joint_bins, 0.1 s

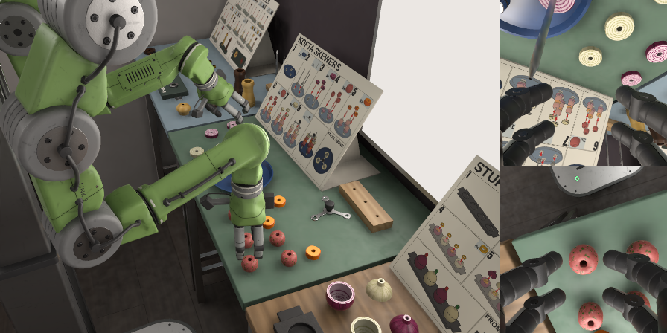R joints -12 -33 23 112 135 126 77, 293 -154 73, 0 0 -100, 34 94 0, 33, tips 18 -25 147, 18 24 146, -18 25 146, -18 -25 146. L joints -4 -39 35 110 135 91 96, 426 248 153, 50 26 -83, -48 88 -1, 52, tips 18 34 147, 18 -34 147, -18 -34 146, -18 34 147. Torso joints 847. Base. Camera 11 -794 795, 33 73 -59, 91 -42 -1

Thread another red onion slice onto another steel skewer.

128 128 128 128 128 128 128 68 128 128 128 128 128 128 128 128 128 128 128 128 144 134 122 120 137 114 127 106 128 128 128 128 128 128 128 128 128 128 128 128 128 128 128 128
